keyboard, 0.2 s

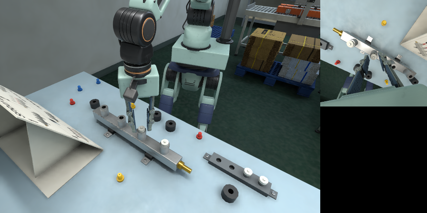R -47 384 382, 0 100 0, -99 0 -16, 34. Base. Camera 496, 2 63 77, 100 -3 0

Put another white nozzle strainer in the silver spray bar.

> z2
